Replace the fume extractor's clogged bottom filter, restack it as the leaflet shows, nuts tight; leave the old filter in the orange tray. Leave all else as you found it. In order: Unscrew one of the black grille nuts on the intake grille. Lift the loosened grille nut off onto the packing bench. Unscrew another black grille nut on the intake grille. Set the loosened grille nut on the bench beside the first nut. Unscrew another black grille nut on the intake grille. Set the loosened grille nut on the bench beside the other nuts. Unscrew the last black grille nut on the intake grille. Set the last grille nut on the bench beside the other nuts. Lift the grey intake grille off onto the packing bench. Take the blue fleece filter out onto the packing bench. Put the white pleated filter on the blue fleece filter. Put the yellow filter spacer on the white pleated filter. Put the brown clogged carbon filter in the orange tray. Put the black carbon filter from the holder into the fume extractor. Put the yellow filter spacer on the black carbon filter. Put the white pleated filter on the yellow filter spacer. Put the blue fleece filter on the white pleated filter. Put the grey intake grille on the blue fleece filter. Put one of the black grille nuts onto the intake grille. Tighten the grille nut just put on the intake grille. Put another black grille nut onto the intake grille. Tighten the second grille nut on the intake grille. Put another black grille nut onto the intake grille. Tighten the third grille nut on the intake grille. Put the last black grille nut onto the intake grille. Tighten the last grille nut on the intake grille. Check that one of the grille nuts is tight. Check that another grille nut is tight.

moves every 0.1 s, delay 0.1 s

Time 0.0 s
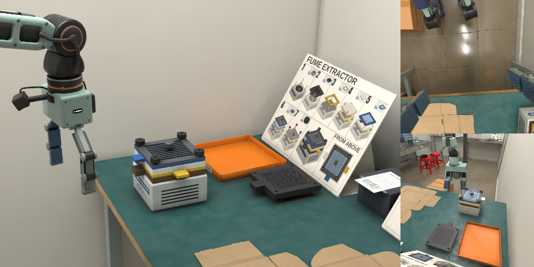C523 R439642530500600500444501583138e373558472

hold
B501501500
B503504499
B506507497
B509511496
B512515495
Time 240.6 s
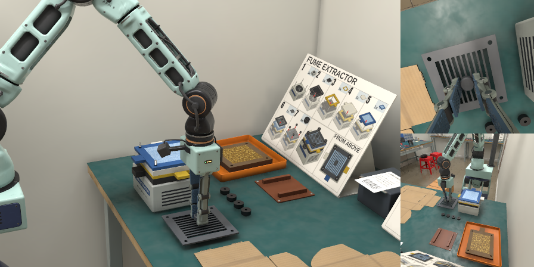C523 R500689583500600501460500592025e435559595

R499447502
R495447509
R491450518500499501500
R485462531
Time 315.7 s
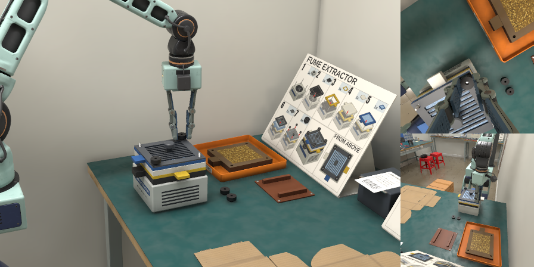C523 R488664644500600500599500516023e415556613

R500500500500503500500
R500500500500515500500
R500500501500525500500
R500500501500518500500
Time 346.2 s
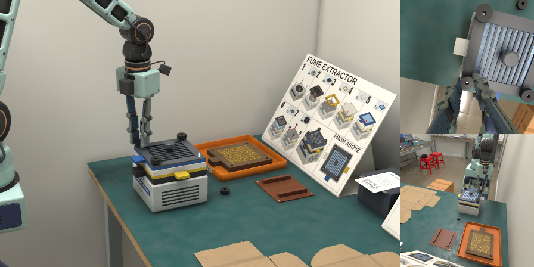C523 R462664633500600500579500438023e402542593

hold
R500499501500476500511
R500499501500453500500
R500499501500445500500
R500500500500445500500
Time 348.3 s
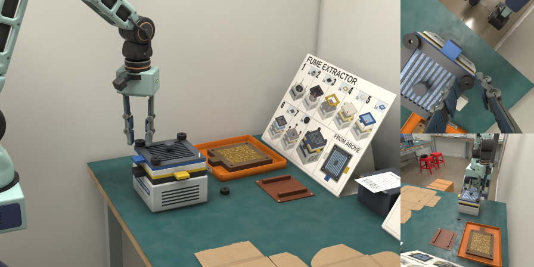C523 R462664633500600500401500511035e409542584

R500500500500445500500
R500500500500445500500
R500500500500446499500
R500500500500454499479
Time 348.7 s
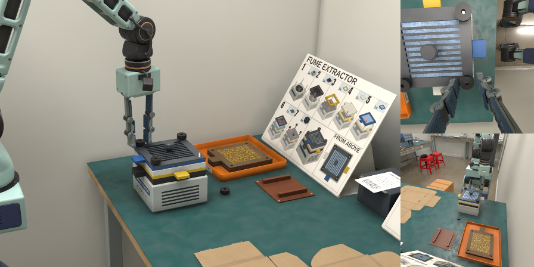C523 R462664633500600500426500432035e411542582

R500500500500491500500
R500500500500532501500
R500500501500551500500
R500500500500556500500
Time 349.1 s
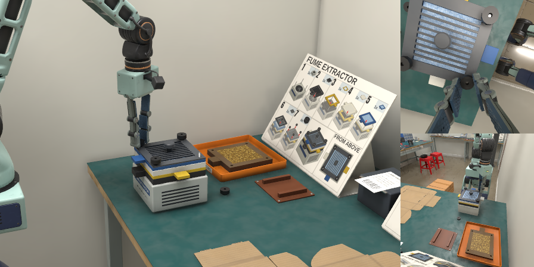C523 R462664633500600500437500422024e412543582

R500500500500556500500
R500500500500555500500
R500500500500556500500
R500500500500556500500
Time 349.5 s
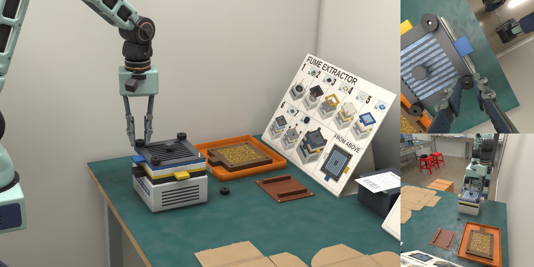C523 R462664633500600500400500495023e410542584

R500499500500555500500
R500499500500555501500
R500499500500555501500
R500499500500556500500
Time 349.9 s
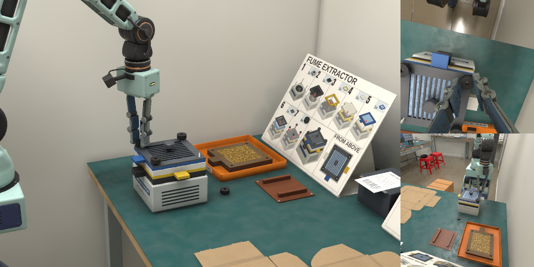C523 R462664633500600500429500571023e408542586

R499499500500555500500
R499499500500555500500
R499499501500555500500
R499499501501555500500
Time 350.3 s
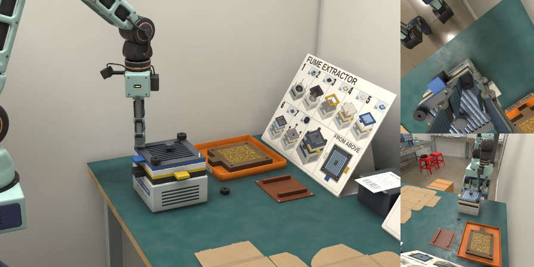C523 R462664633500600500506500600023e406542588

R500499501501556500500
R500499501501552500500
R500500500500495500500
hold
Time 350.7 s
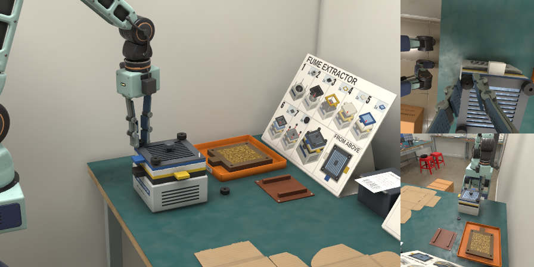C523 R462664633500600500576500564023e405542590

hold
hold
hold
R500500500500515500500
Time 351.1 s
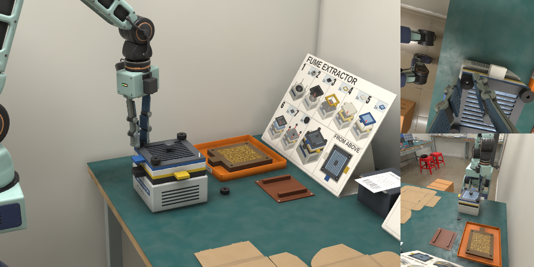C523 R462664633500600500560500580023e405542589

R500500500500531500500
R500500500500538500500
R500500500500536500500
R500500500500523500500
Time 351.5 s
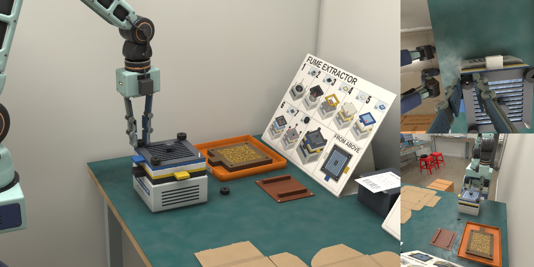C523 R462664633500600500587500549023e405542590

hold
hold
R500500500500503500523
hold
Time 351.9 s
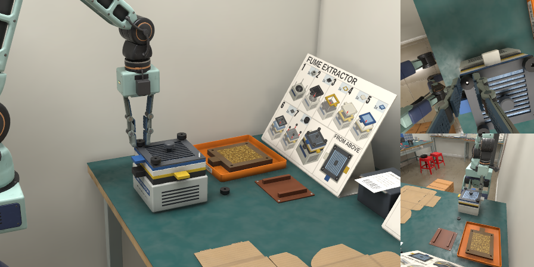C523 R462664633500600500593500538024e404542591

hold
hold
R500499500500500500500
R500493500
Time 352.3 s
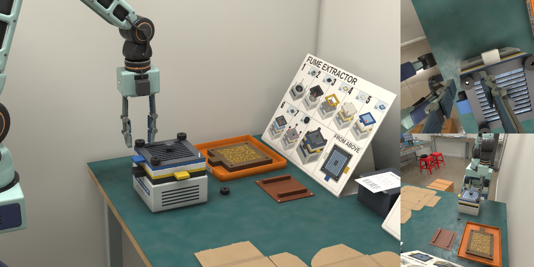C523 R462664633500600500593500536046e404542591

R501485500500497500500
R507475499500485500500
R516471498500471500500
R528479498500460500500
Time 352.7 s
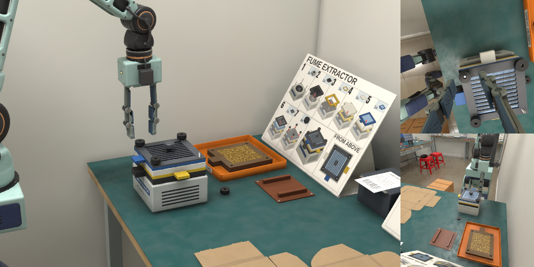C523 R464656633501600500587500550047e402541588

R538490498500453500500
R543500497500450500500
R544506497500449500500
R544508497500449499500
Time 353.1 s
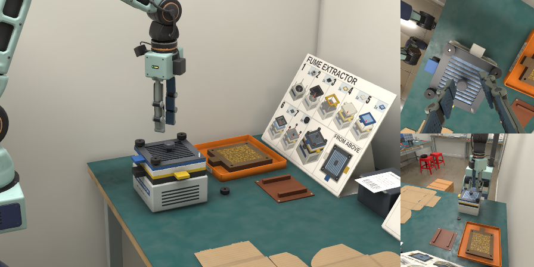C523 R481652631500600500532500595046e410544589

R544508497500450499500
R543508497500450499500
R542510497500450499500
R541516497500449499500
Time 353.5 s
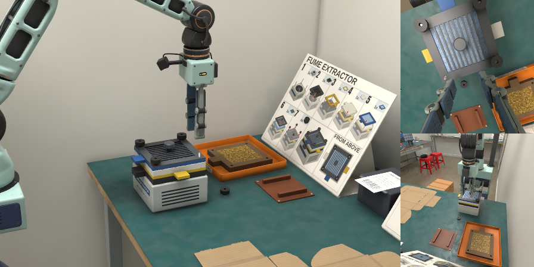C523 R500656630500600500457500590047e426551591

R537522497500449499500
R529530498500449499500
R520537499500450499500
R511542500500450499500
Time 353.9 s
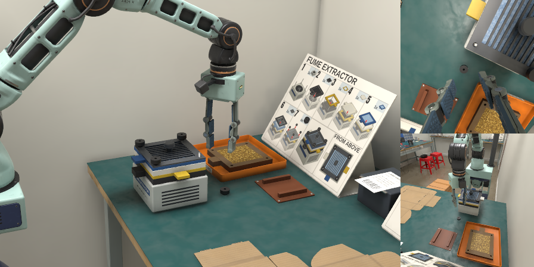C523 R515667629500600500406500534047e442563590

R505544500500451500500
R501541500500460500500
R500536499500471499500
R500524500501484499500
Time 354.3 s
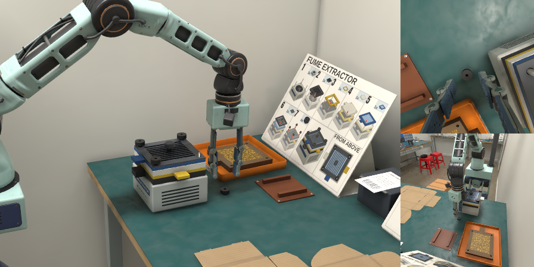C523 R517685629499600500405499469047e451572588

R500513500
R500505500
hold
hold
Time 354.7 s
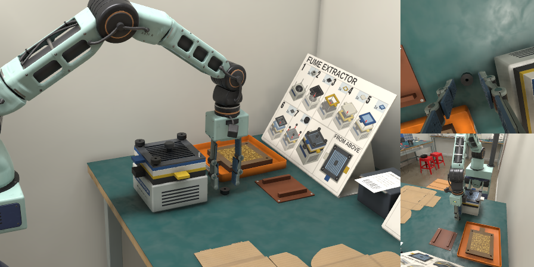C523 R517691629500600500408500460047e454575587

R500507501
R500513501
R500514501
R500510501
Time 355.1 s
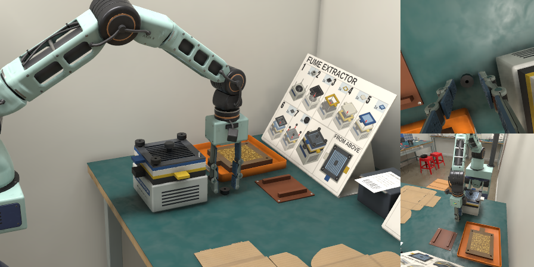C523 R517694629500600500408500461047e455577588

hold
hold
R500500499500499500470
R500500500
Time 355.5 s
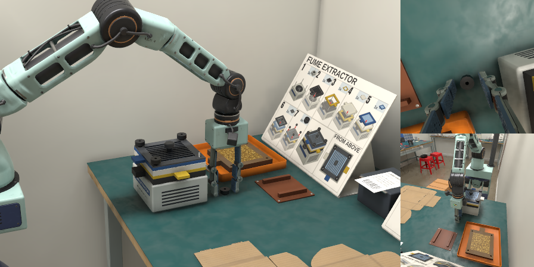C523 R517696629500600501408500461047e455578588

R500500500
hold
hold
hold
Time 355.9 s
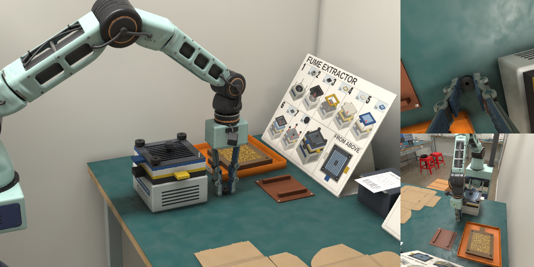C523 R517696629500600501408500460025e455578588

hold
hold
R500496500
R500490500500498500500
R500477500500488500500
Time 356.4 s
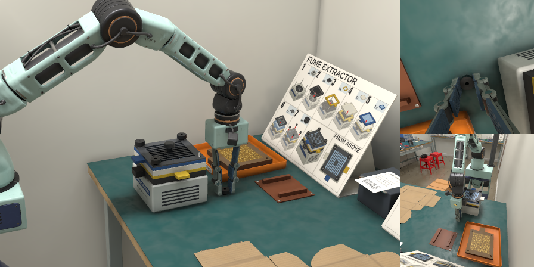C523 R517695629500600501408500460025e455578588

R500464500500475500500
R498455499500464500500
R496451497500456500500
R491451494499453501500
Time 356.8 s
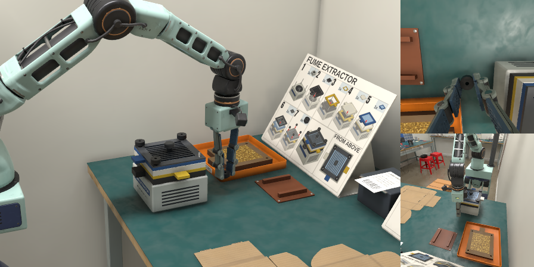C523 R517681629501600501427501431025e452572583

R484455490499453501500
R475463484500452501500
R468473479500455501500
R472488481500468501500
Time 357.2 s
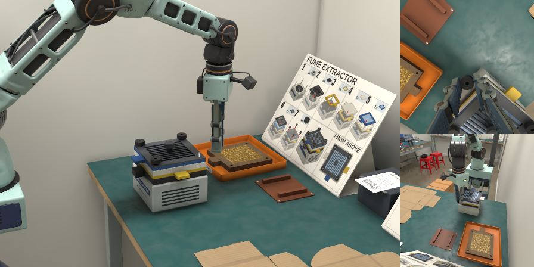C523 R510661625501600500491500400025e444561574

R478499486500481501500
R488506493500491501500
R497507498
R500506500
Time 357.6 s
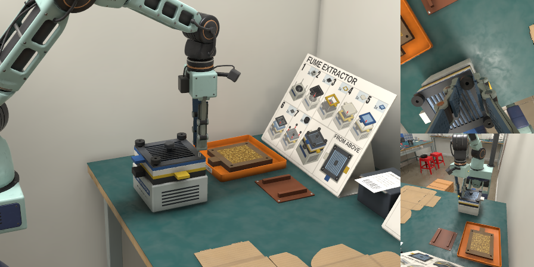C523 R500659618501600500525500403025e437555567

hold
R500500500
hold
hold
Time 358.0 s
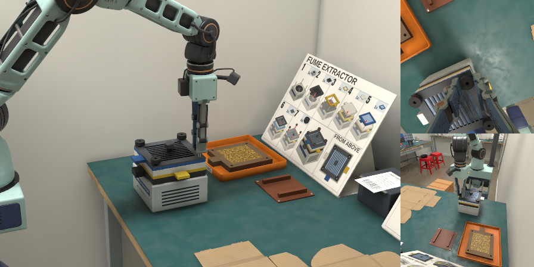C523 R500660618500600500525500403025e437555567

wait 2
R500501501
R500503501
R500505500
R500505500
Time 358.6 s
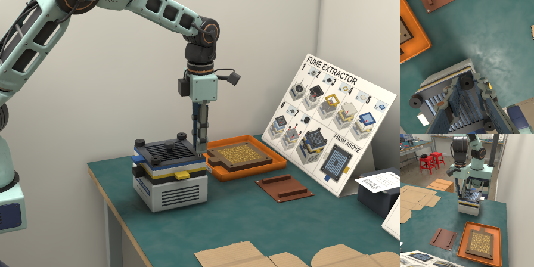C523 R500661619500600500525500403025e438556567

R500505500
R500504500
R500502500
hold
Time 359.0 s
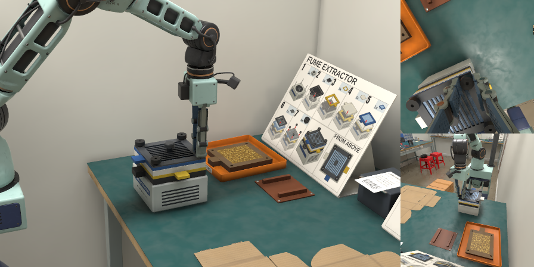C523 R500663618500600501525500403025e438556567

hold
R500501500500523500500
R500501500500547500500
R501501501500555500500
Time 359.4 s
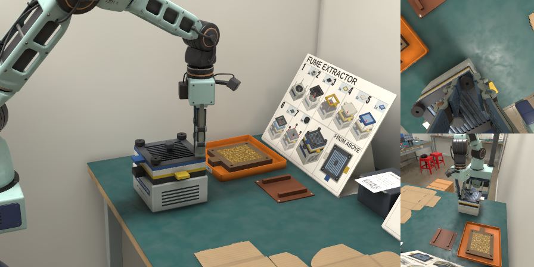C523 R500663618500600500501500400025e438556568

R501501501500554500500
R501501501500554500500
R501501500500554500500
R500501500500555500500
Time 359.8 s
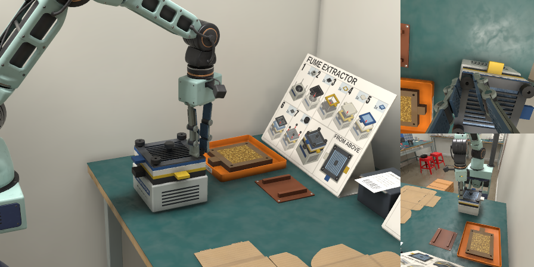C523 R500663618500600500427500432025e435554574

R500501500500555500500
R500500501500555500500
R500500501500555500500
R500500501500555500500
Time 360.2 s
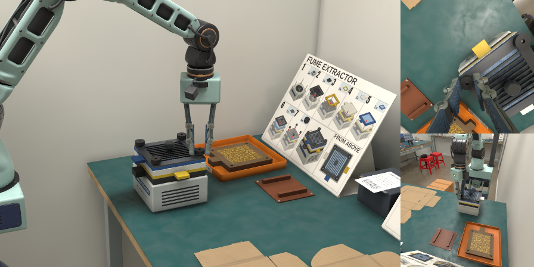C523 R500663618500600500400500509025e432553579

R500500501500555500500
R500500501500554500500
R500500501500555500500
R500500501500555500500
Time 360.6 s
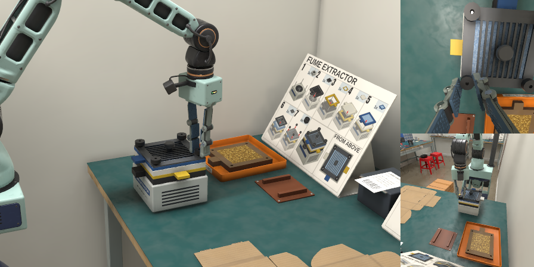C523 R500663618500600500441500581025e430552585

R500500501500554500500
R500500501501555500500
R500500501501555500500
R500500502500555500500
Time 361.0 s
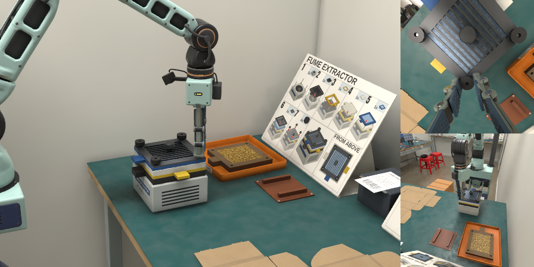C523 R500664618500600500520500598025e428552589

R500500502501555500500
R500499502501554500500
R500499502501555500500
R500499502501554500500
